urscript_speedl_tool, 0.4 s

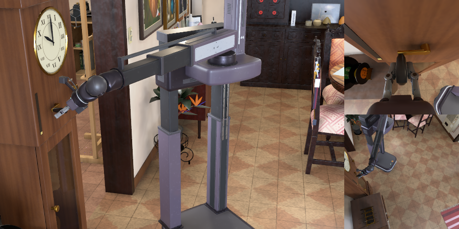R -426 617 1558, -78 61 17, 23 1 97, 21. Camera 1935, 0 37 93, 100 1 0

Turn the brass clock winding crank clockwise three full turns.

speedl(in_tool([0.093, 0.044, -0.062, -0.02, 0.65, -0.01]), a=5)
rq_move(190)
